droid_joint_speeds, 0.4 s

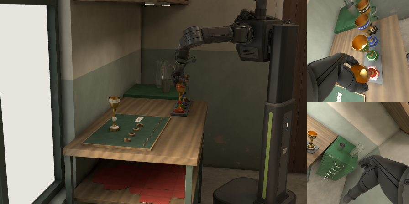R joints 145 88 -126 122 -91 70 -159, 441 -340 1185, 0 0 -100, 97 26 0, 81, tips 13 -10 103, 18 89 104, 3 90 105, -11 90 102, -24 88 86. L joints 93 77 -117 124 65 -56 36, 389 297 942, -33 11 -94, -89 29 35, 51, tips 13 -7 105, 20 -71 105, 5 -71 105, -8 -34 49, -17 -33 45. Torso joints 801. Base. Camera -1011 2184 1394, 63 -74 -23, -76 -65 1

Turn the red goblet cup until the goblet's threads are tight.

[-0.01, 0.00, -0.01, 0.00, -0.01, -0.01, 0.00, 0.00, 0.000, 0.000, 0.000, 0.000, 0.000, 0.000, 0.000, 0.000, 0.000, 0.000, 0.000, 0.000, 0.000, 0.000, 0.000, 0.01, -0.18, 0.01, -0.29, 0.93, -0.15, -2.70, 0.56, 0.001, -0.016, -0.002, -0.001, 0.008, 0.000, -0.001, 0.008, -0.002, 0.001, -0.002, -0.005, -0.001, -0.002, -0.002, 0.003, 0.000, 0.000, 0.000]
